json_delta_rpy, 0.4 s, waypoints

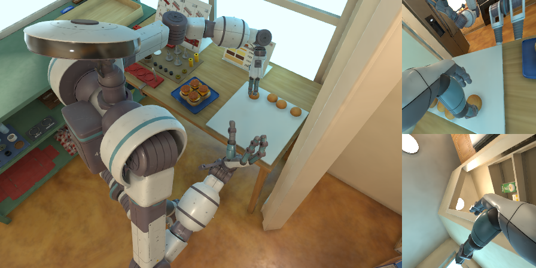R 326 -288 1249, 48 34 81, -7 -91 42, 119, tips 21 -14 152, 30 130 154, 6 130 154. L 742 33 931, -2 -1 -100, 70 71 -2, 67, tips 21 -14 153, 34 -102 155, 9 -102 154. Base. Camera -79 -601 1998, 32 45 -83, 77 -64 -5

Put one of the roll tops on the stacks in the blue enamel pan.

{"right": {"position": {"x": -1.1, "y": 0.4, "z": -0.2}, "rotation": {"roll": -0.2, "pitch": -0.7, "yaw": 0.0}, "thumb": {"thumb_x": -0.1, "thumb_y": 0.1, "thumb_z": 0.0}, "index": {"index_x": 0.1, "index_y": -0.1, "index_z": 0.0}, "middle": {"middle_x": -0.1, "middle_y": -0.1, "middle_z": 0.0}}, "left": {"position": {"x": 12.3, "y": -8.2, "z": -23.0}, "rotation": {"roll": 0.2, "pitch": -0.7, "yaw": -0.1}, "thumb": {"thumb_x": 0.2, "thumb_y": -1.0, "thumb_z": 0.0}, "index": {"index_x": 0.0, "index_y": 0.1, "index_z": 0.0}, "middle": {"middle_x": -0.1, "middle_y": 0.6, "middle_z": 0.1}}, "base": {"forward": -0.5, "left": 0.1, "turn_left": 0.0}}
